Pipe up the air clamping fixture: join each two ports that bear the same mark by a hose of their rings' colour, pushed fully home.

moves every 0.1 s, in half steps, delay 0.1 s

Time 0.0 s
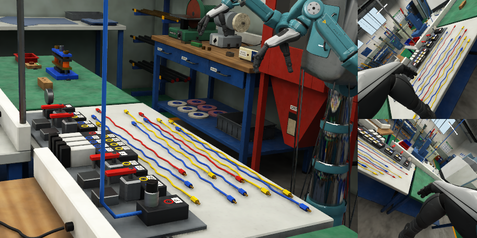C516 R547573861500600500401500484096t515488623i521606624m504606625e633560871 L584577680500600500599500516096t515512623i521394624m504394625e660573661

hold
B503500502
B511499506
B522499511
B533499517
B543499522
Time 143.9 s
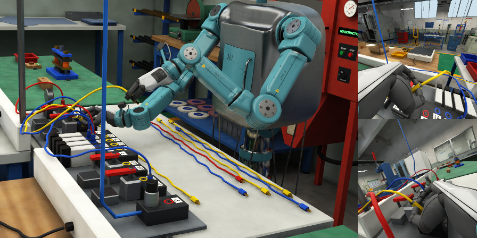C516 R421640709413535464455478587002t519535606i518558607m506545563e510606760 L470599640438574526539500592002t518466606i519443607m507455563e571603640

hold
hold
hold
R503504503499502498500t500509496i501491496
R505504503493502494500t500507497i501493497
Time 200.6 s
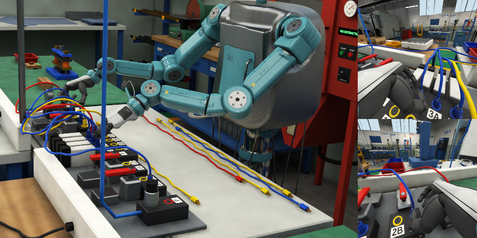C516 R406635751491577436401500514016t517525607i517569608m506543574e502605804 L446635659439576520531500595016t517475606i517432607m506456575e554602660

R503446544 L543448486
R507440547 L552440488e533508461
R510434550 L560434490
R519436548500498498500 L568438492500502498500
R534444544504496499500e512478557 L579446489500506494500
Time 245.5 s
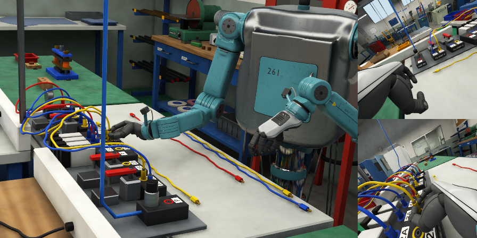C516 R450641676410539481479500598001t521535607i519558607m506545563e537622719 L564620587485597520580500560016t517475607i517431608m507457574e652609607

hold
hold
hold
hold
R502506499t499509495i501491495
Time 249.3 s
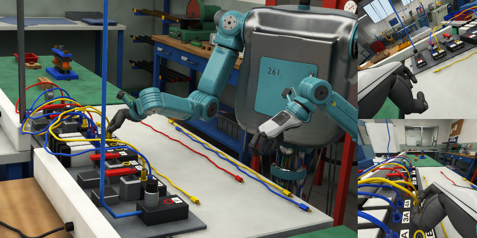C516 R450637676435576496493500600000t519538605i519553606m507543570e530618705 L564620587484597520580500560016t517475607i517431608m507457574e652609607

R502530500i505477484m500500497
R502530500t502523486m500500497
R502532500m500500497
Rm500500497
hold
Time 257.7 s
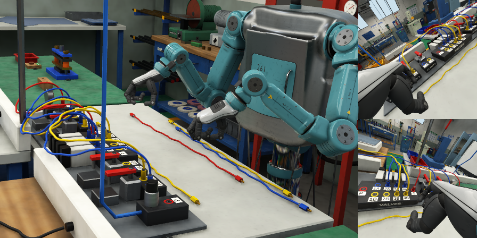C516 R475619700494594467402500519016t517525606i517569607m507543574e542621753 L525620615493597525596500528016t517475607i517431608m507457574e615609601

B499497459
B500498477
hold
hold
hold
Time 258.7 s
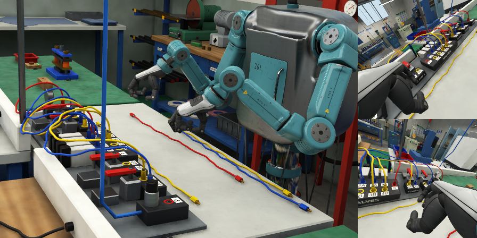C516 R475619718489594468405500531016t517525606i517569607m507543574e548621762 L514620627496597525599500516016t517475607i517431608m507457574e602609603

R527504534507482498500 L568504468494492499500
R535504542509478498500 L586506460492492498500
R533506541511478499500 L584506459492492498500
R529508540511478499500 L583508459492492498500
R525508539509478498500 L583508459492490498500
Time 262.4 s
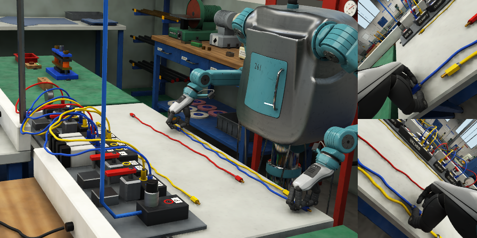C516 R511656753505600502411505455005t518532605i518562606m506543573e594603797 L596658587504600503585495552012t517473607i518434607m506457574e681595623

R487502495
R485500492 Li499497502
R486500490 L502506500
R485500492
R487500493 Li499496503
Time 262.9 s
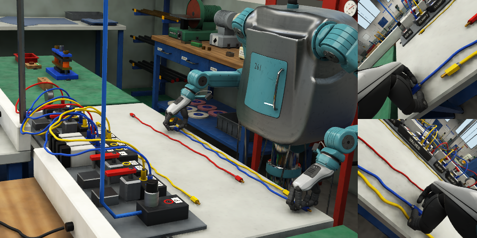C516 R509657752504600502411505454010t518529606i518565607m506543574e591605797 L596659587504600503585495552013t517473607i518434606m506457574e681595623

R491500496
Li499495503
R504500501
R510502502 Li499495503
R508506502
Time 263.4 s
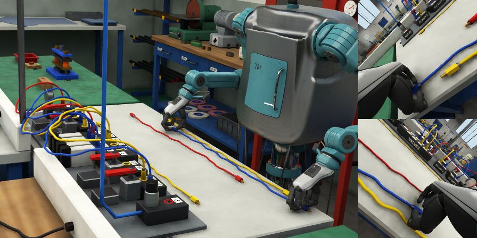C516 R507657751505600502411505454010t518529606i518565607m506543574e589606796 L596658588504600503585496552013t517473607i518434607m506457574e681595623

R502510500 Li499494504
R500510500
R498508500
R500506500 Li498494504
hold
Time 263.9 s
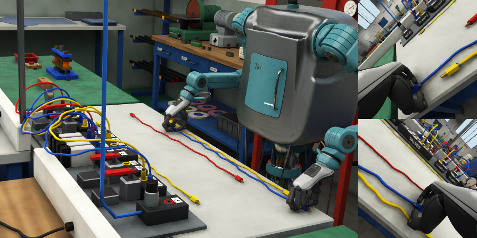C516 R508659752504600502411505454010t518529606i518564607m506543574e590606796 L596658588503600503585496552013t517473607i518434607m506457575e682595623

Ri499502502 Li498493504
hold
Rt499500500
R500506500t500505500i500497501 Lt500495500i500503502
Ri500496501 Li500504501
Li500505500
Rt500503500i500496501 Lt500497500i500505500
Ri501496501
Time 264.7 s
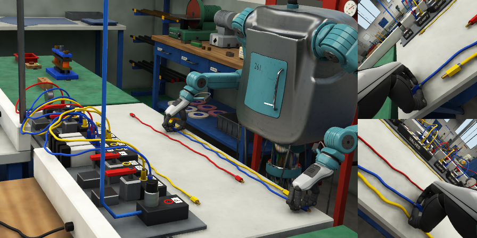C516 R508658751504600502411504454005t518532606i518562607m506543574e590606796 L596658587503600502585496552008t517469607i518436608m506457575e681595623

Rt500498499i500500501 Li500504501
Rt500501498i500497499m500500498 Lt500501500i500499501
Rt500503498m500500497 Lt500500499i500501500m500500499
Ri500497499m500500497 Lt500499498i500502499m500500497
Rm500500497
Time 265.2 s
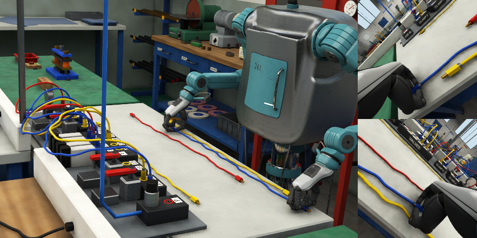C516 R508659751504600502411504454003t518533606i518559607m506543572e590606796 L596658587504600503585496552005t517468607i518440607m506457574e681595623

Rm500500497 Lt501497499i501503500m500500497
Rm500500497 Lt501498499m500500497
Rm500500497 Lm500500497
Lt500498499m500500497
Rm500500497 Li500503500m500500497
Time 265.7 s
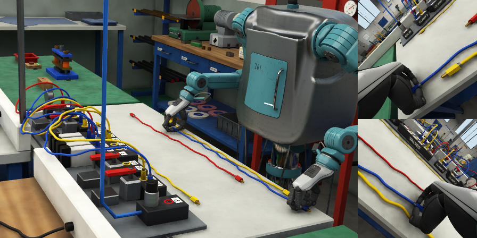C516 R508659751504600502411504454003t518534606i518559607m506543568e590606796 L596659587504600503585495553003t518467606i519441606m506457569e681595623

Rt501503499i501496499m500501498 Lt500497499i500504500m500500497
Rt501507497i501493497 Lt500493497i500507498m500499498
Rt501509496i502491496m500501499 Lt501491496i501509497m500499498
Rm500501498 Lm500499498
R502504500t501510496i502491497 Lt501490496i501509497m500499498
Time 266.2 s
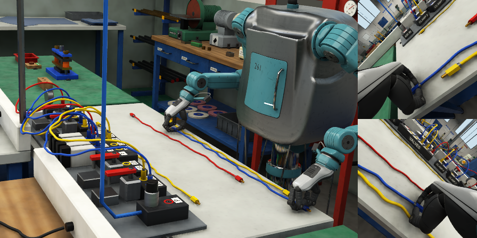C516 R508659751504600502411504454002t518534605i519558606m506544565e590606796 L596659587504600503585495552002t517466606i519442606m507456565e681595623

R502496500 L504498501t501490495
R502488500 L504490501m500500499
R500480500 L502480500m500500499
R500478500 L500476502
R500484500 L500484502
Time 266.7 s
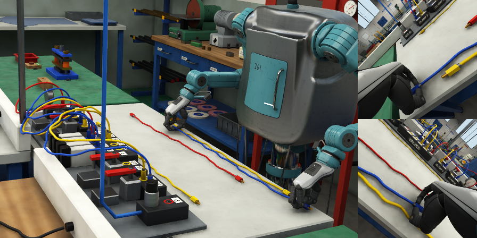C516 R508656752504600502411505454002t518534606i520558607m506545563e590605797 L596657588504600503585495553002t518466606i519443607m507455563e682594623

L500494500
hold
hold
R500484500499500504500 L500482500497500505500
R500466500496500509500 L500466502494500509500
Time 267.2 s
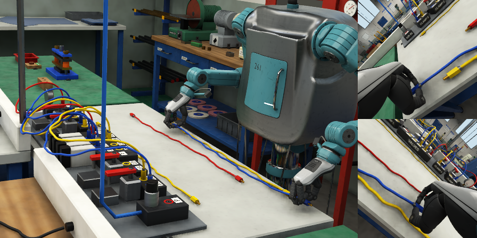C516 R508654752505600502411505454002t518534606i520558607m506545563e590605797 L596655588505600503585495552002t518466606i519443607m507455563e682593622

R498458500 L498458501496500507500
R493458496 L490458498
R480456491 L480456491
R472454487498500500500 L470454486502500500500
R467452485 L463452482
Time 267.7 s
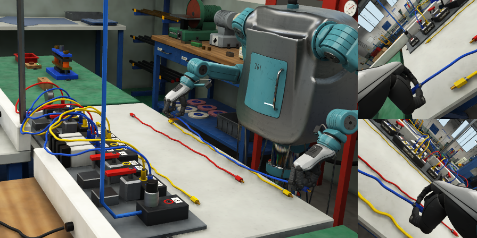C516 R505643750500600500411500454002t518534606i520558607m506545563e588604799 L593643587500600501585500553002t518466606i519443607m507455563e684591622

R461450484496500499500 L455450481501502502500
R453448480 L448446479503502503500
R448444479497500497500 L444444476
R442440475497500497500 L439440472504502501500
R439436472497500497500 L431436470503502503500
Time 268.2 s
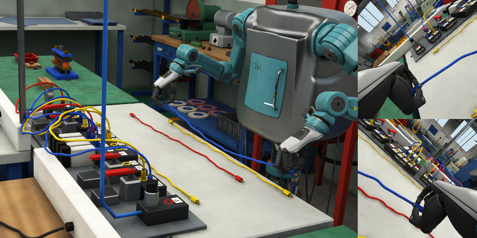C516 R495631746501600498411500455002t518534606i520558607m506545563e570606800 L582631582499600503586500552002t518466606i519443607m507455563e675592606

R434434469494500499500 L425434469505502503500
R430432468494500499500 L421434468505500503500
R426434467494502499500 L418434467505498503500
R424438466495504497500 L416438464505498505500
R420444465493504496500e410476457 L417442462507496506500
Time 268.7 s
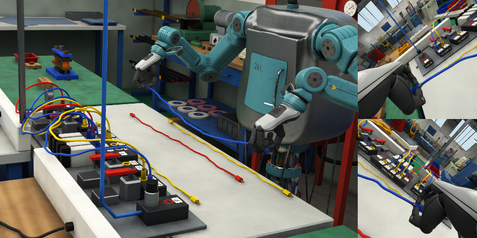C516 R476612737504600493411500455002t518534606i520558607m506545563e541601797 L560612573497600507586499551002t518466606i519443607m507455563e656583583

R421450463490506498500 L415448462507494506500
R418456459490508498500 L411454461506492508500
R411460459490510498500 L407460460508490508500i502509495
R408466456488512497500 L403466459508488508500
R406474454486516499500 L401472459510484509500
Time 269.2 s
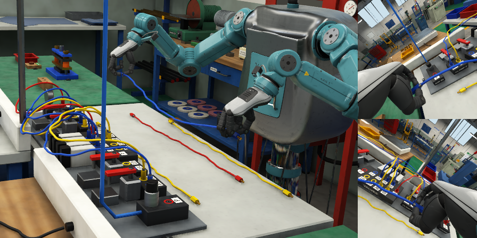C516 R454600727507599485408501462002t518534606i520558607m506545563e519594784 L537600563491599514582499557002t518466606i519443607m507455563e631581575

R405480453486518499500 L399480460510482511500
R405486451486518499500 L399484460509480513500
R406490445484520498500 L398488464509478513500
R412492441482522498500 L396492470511476513500
R418494434480522499500 L394494479513474516500
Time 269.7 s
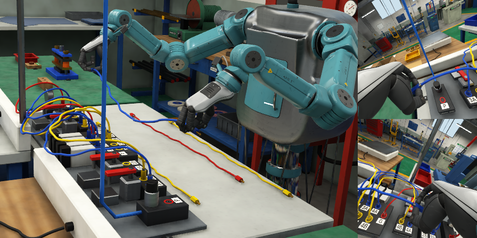C516 R429596713508596472403501477002t518534606i520558607m506545563e505586765 L510596554480596522571499570002t517466606i519443607m507455563e603581578

R423496429480522499500 L393494490512472517500
R435498422478522498500 L394496502512472519500
R444500418477524500500 L396498513511472521500
R460502414475524502500 L402500529511472523500
R475502409475522502500 L410502547510472525500
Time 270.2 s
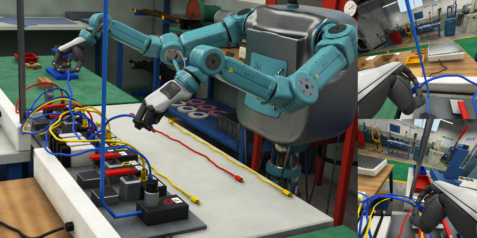C516 R412594693503588453400501497002t518534606i520558607m506545563e499575745 L482594554461588526553499585002t517466606i519443607m507455563e581575587

R493502405477522502500 L430504571510474525500
R509502407481520503500 L453504589510476525500
R523502415484516504500 L478502602508480525500
R536502424489512503500 L497500609509484523500
R543500435491510502500 L514502609507488520500e523566533
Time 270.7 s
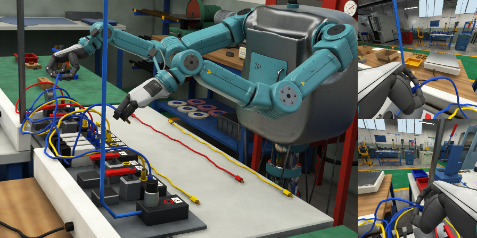C516 R412594669492579439401500513002t518534606i520558607m506545563e502576731 L468594575438575522534500594002t517466606i519443607m507455563e574584599

R549500444494508500500 L525502607506490518500
R553500452496506501500e518532494 L531506605504492516500e528554528
R556500456496504501500e511526507 L533510605506494516500e530544522
R557502461496504501500e506520516 L534522601506496516500e533546525
R558504465496504499500e504516517 L533534597506496518500e536544521
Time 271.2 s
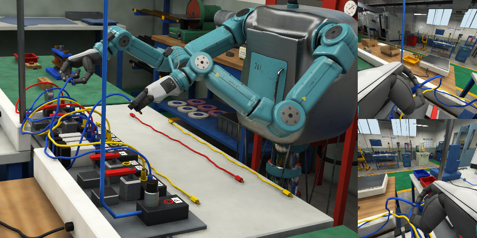C516 R426594656487576436402499520002t518534606i520558607m506545563e507584728 L475595603425563520526500597002t517466606i519443607m507455563e580599607

R561504472496504499500e500514523 L532552586505496520500e544546523
R558506484e502516523 L528570569505496522500e552550532
R552508497 L521586547505498520500e557550535
R545508509500500500500 L514594526505500520500e556542531
R543508517e518534517 L504596507506502518500e547532524
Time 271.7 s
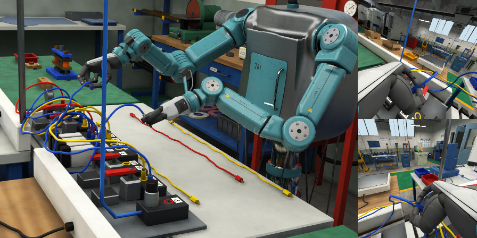C516 R440596651485574435402500522002t518534606i520558607m506545563e508589733 L482611621414548520522500597002t517466606i519443607m507455563e593612614

R544508521 L497592497504502517500e533522525
R547510524 L484580490503500513500e509512523
R550510529 L469564484502500509500e484502521
R549510527 L458542479501500504500e467492514
R544508523 L454524476e459484506
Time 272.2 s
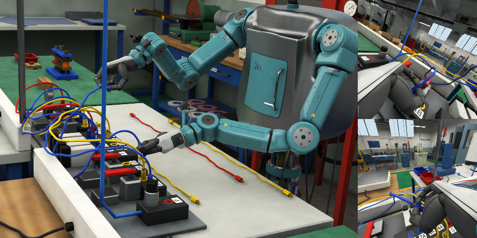C516 R453598657485574435403500522002t518534606i520558607m506545563e513598740 L477632619409536522523500597002t518466606i519443607m507455563e598616621

R533506515 L464510481
R522506512 L475506485
R511504507 L487504493
R505502503 L495502497
Lt502490495
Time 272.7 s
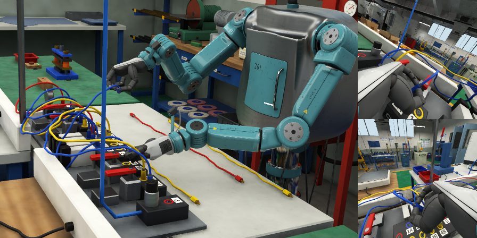C516 R459599661485574435403500522002t518534606i520558607m506545563e516602744 L470634615409536522523500597002t518466606i519443607m507455563e591613622

hold
hold
hold
hold
L498506500
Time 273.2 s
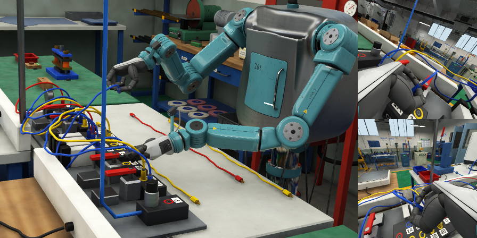C516 R459599661485574435402500522002t518534606i520558607m506545563e516602744 L470634615409536521523500597002t519466606i519443606m507455563e591613622

L496512499
L497514497
L499514498
L498516500
L500516500
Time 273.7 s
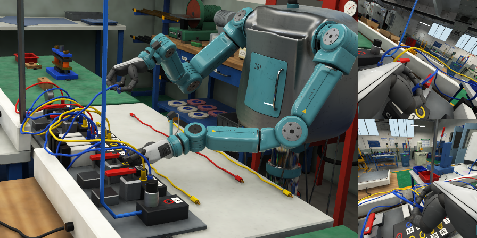C516 R459599661485574435402500522002t518534606i520558607m506545563e516602744 L469637615409536521523500597002t519466606i519443606m507455563e590613623

L502514499
L504512499
hold
L502506500500498500500
hold
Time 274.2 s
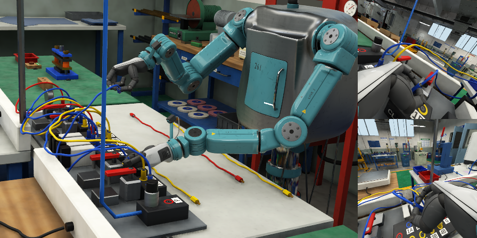C516 R459599661485574435402500522002t518534606i520558607m506545563e516602744 L469640615409536521523500597002t519466606i519443606m507455563e590614624

hold
L502504499500500500500
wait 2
Lt500492496i501507497
Lt500493497i501505498
L506502500500500498500t500494497i500504498
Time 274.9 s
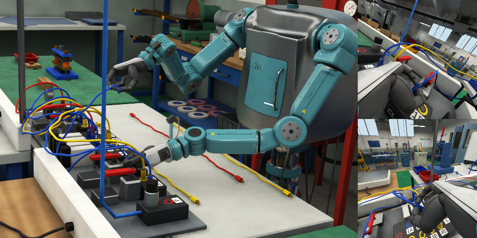C516 R459599661485574435402500522002t518534606i520558607m506545563e516602744 L469640615409536521522500597002t519466606i519443606m507455563e590614624

L513500499t500495498i500504499
L515500498499500498500i500503499
L516502496499500496500t499496498
L516504496
L515504498
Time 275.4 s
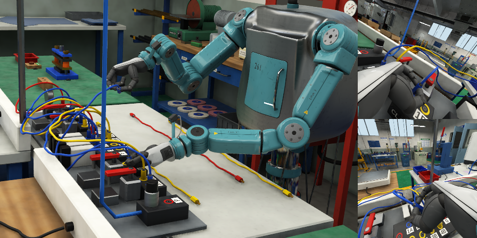C516 R459599661485574435402500522002t518534606i520558607m506545563e516602744 L471639614410538521523500597003t519467607i519443607m507455563e592614623

L511504499i500503499
Lt499497498
Lm500500501
hold
hold
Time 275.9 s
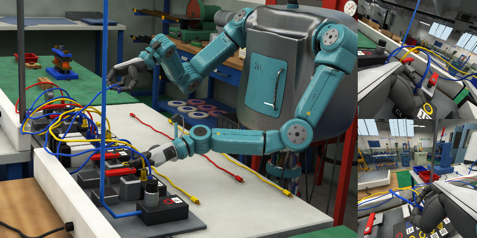C516 R459599661485574435402500522002t518534606i520558607m506545563e516602744 L473639614410538521523500597003t519466606i518442607m507455563e594615622

hold
Lt500496498i501504498m500500501
L501506502t500490495i502509495m500501502
L501508502t501484491i503514491m500500501
L501512504t501483491i503515490m500500499
L501516504i503516490
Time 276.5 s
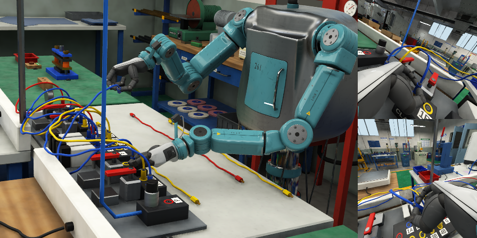C516 R459599661485574435402500522002t518534606i520558607m506545563e516602744 L473639614410538521522500597002t519466606i519442607m507456565e594615622

L503518505e498500500
L503518503m500500499
L503518503
R500500500 L503514503500500498500
hold
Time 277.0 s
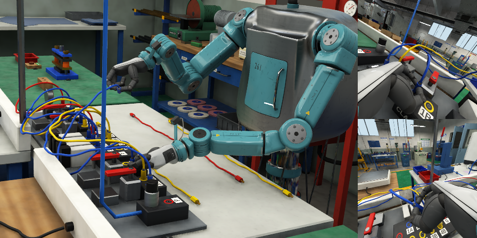C516 R459599661485574435402500522002t518534606i520558607m506545563e516602744 L473641614410538521523500597001t520464606i519442607m507455563e593615622

hold
L501506502t500489495i503513493
L500500500499500496500t500497498i501504498
L498494500497498487500t500501500i500499500
L498488500496498476500t500502500
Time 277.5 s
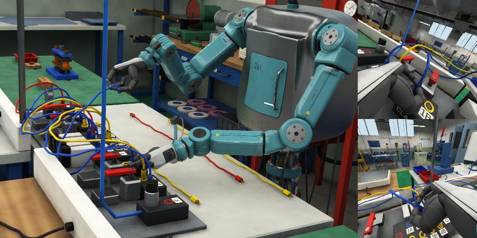C516 R459599661485574435402500522002t518534606i520558607m506545563e516602744 L473641614410538521523500597001t520465606i518442608m507455563e593615622

L498484500493500469500t500502500i500498500
L500484500494500467500t500502500i500498499
L500486500494500467500t500504501i500497499
L500486500492500467500t500502500
L498486500491500469500i500498501m500501503
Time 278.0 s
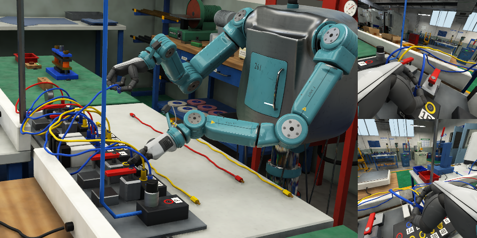C516 R459599661485574435402500522002t518534606i520558607m506545563e516602744 L473638614423561517522500598006t519468606i518439607m507455563e588611618

L498486500493500471500t499500500m500501507
L500492500497500481500m500502507
Li499499500m500500506
Lt499501500m500500505
hold
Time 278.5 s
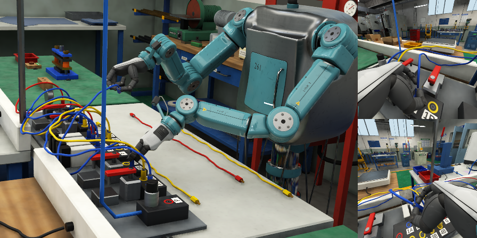C516 R459599661485574435402500522002t518534606i520558607m506545563e516602744 L474637614437576514522500598008t519470606i518436608m507457570e582606618

hold
hold
L498498500t500495500i501505500
L497498497
Li501505500
Li501505500
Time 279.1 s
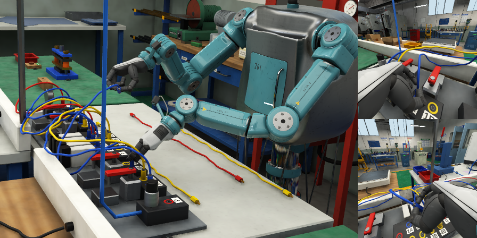C516 R459599661485574435402500522002t518534606i520558607m506545563e516602744 L474636613437576514522500598004t518467606i518439608m507457574e581606618

Li500505500
Lt500499500i500505500
Lt500497500i501505499
Li501505499
L501500502t500501500i500501499
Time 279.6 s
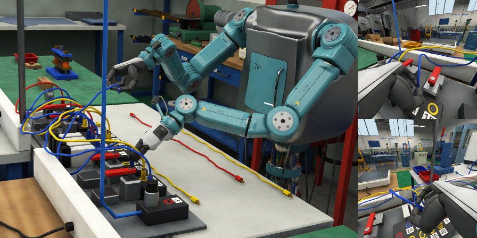C516 R459599661485574435402500522002t518534606i520558607m506545563e516602744 L473636613437576514522500598000t518465606i519445608m507457574e581606618

Lt501490494i502510493m500500499
L504504501t502481488i504519486m500500497e502498492
L504508501t503474482i506524480
L502514500m500500497
L502522500m500500497
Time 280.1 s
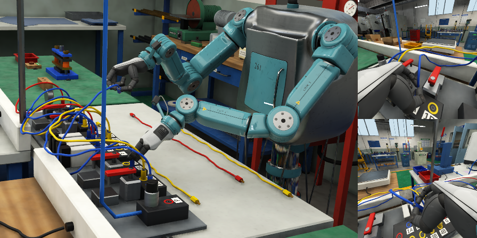C516 R459599661485574435402500522002t518534606i520558607m506545563e516602744 L474636613437576514522500598000t518465606i519446609m507457572e582606617

L502528500i506524480m500500497
Rt502510494 L504530499t503476484i505523482m500500497
L505532497m500500497
L505534495m500500497
L505536495m500500497
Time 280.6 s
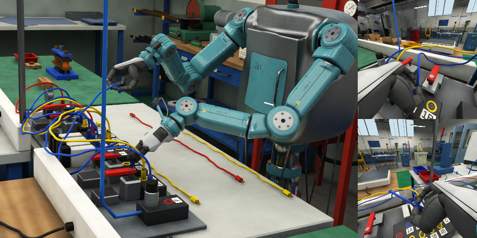C516 R460599661485574435402500522002t518534606i520558607m506545563e516602744 L473638614436575515523501597000t519463604i519447607m507457567e582606618

hold
Lt503477486i505523484m500499498
hold
Lm500499499
Lm500499499
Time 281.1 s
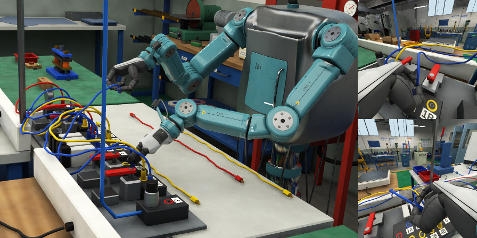C516 R460599661485574435402500522002t519535606i520558607m506545563e516602744 L473639614436575514522501597000t519463604i519447606m507456564e582606618

hold
L507522498
L505514497
L502506499
L500500500
L498498500t503476485i505523483
Lt503476484
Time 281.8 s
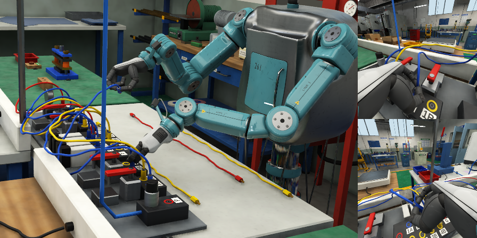C516 R459599661485574435402500522002t519535606i520558607m506545563e516602744 L473638614437576514522500598000t518463605i519447607m507455562e581606618

hold
Li505523482
hold
hold
Lt503479486i505520484m500500501
Lt501490494i502507493m500501505
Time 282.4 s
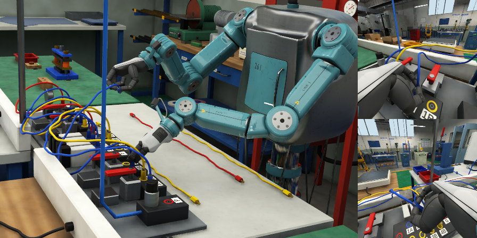C516 R459599661485574435402500522002t519535606i520558607m506545563e516602744 L473638614437576514522500598000t518463605i519447607m507455562e581606618

Lt499506500i499491499m500501506
Lt498511502i497485500m500502508
Lt498512503i494484501m499501507
Lt499509502i497491501m499500506
Lt500503500m500499503
